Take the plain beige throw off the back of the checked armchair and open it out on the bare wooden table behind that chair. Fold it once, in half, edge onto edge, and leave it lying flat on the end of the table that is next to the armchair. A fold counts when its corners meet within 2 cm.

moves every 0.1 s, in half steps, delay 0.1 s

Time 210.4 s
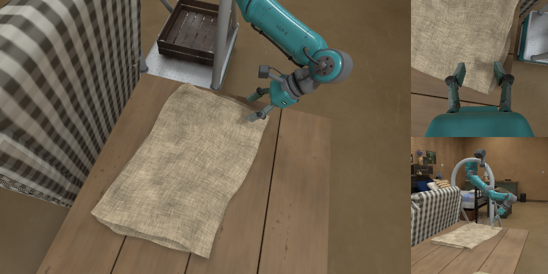C563 R539636349441581504508500600060

R482496521493464520536
R478492522491464517500
R474492526485462513500
R474492530476476494500
R476494532470498468500
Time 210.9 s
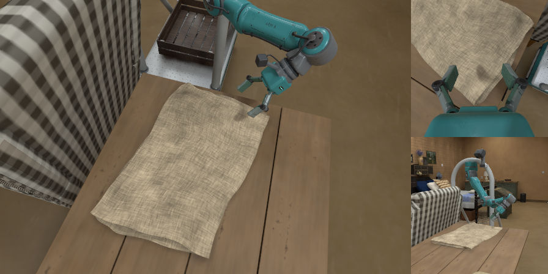C563 R534635355435572475474510596096

R469492536473506460500
R465490544478500468500
R454488555487488489500
R443486566495476514500
R439486572502472528500
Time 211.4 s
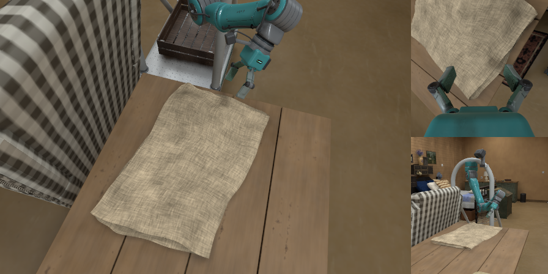C563 R524633367455578457474535590096

R438486574506472533500
R436484573509474535500
R436484573511474537500
R438484574515478537500
R439486572519482538500
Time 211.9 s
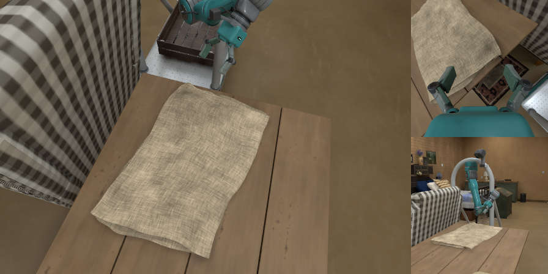C563 R507629386446566449443516581096

R456490551514488527500
R480494523507496513500
hold
hold
R500498502500500502500
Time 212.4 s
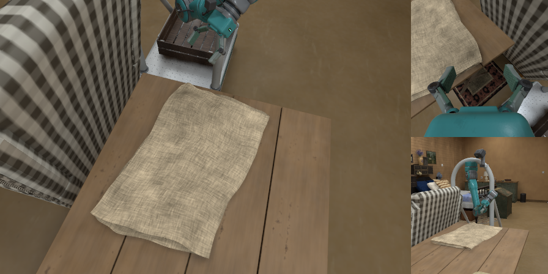C563 R500627395440562450436500577096

hold
hold
hold
hold
hold
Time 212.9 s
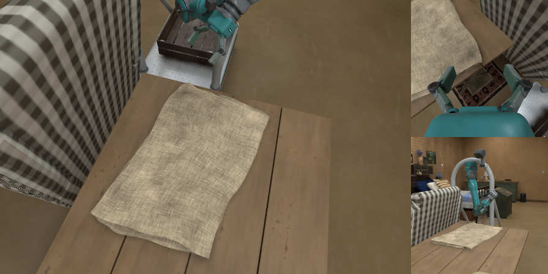C563 R500628395439562450436500577096

hold
hold
hold
hold
hold
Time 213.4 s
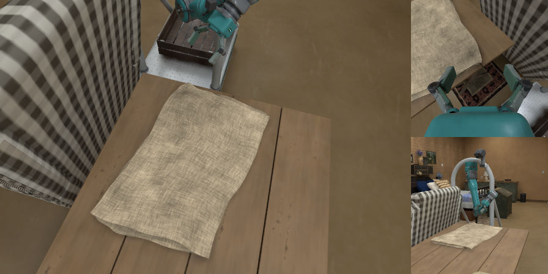C563 R500628395439562450436500577096

done
